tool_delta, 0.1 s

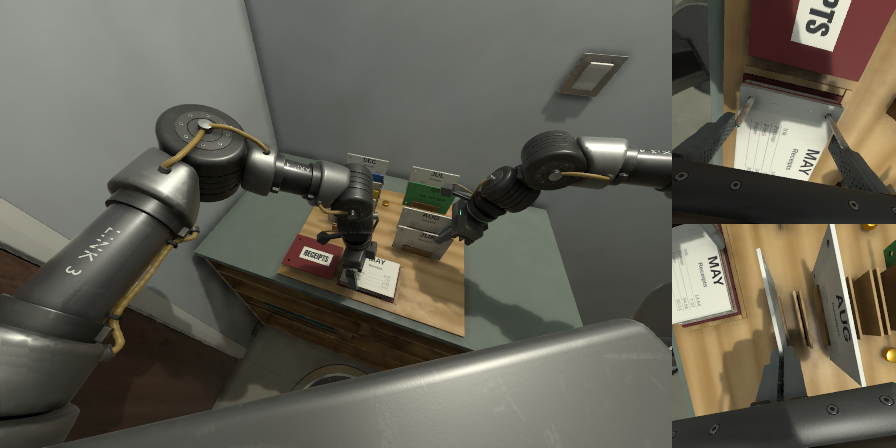R 286 504 357, -29 95 10, 33 0 94, 3. L 67 564 301, 13 99 -4, 33 -1 94, 110. Base. Camera 611, 0 78 63, 100 0 0

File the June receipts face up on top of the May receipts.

R505500485500500500497 L496501472495500501500 B500500500
